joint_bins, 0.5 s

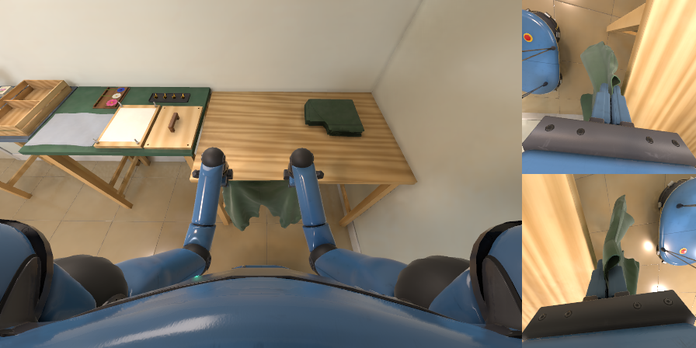R joints -12 10 107 -2 -109 -79, 503 -135 873, 14 0 -99, -99 1 -14, 8. L joints -8 10 107 -1 -109 -83, 505 160 874, 14 0 -99, 99 0 14, 6. Torso joints 670. Base. Head 0 57. Camera 100 0 1582, 54 0 -84, 0 -100 0

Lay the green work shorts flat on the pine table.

135 167 70 131 143 122 18 132 167 70 129 143 124 9 128 128 128 128 128 128
